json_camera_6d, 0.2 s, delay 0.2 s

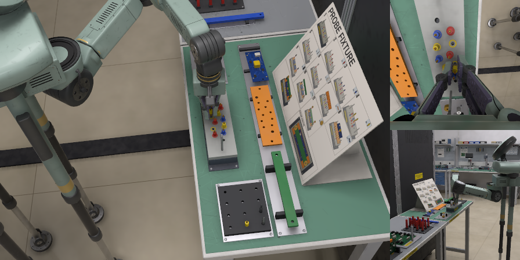R 45 -56 1320, 6 59 80, -100 4 4, 9. Camera 1918, -6 -59 -81
{"arm": {"position": [0.045, -0.056, 1.320], "rotation": [0.011, 0.805, -0.593, -0.998, 0.044, 0.042], "gripper": 0.009}}

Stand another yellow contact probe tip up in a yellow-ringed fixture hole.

{"arm": {"position": [0.045, -0.053, 1.323], "rotation": [0.011, 0.805, -0.594, -0.998, 0.045, 0.043], "gripper": 0.000}}
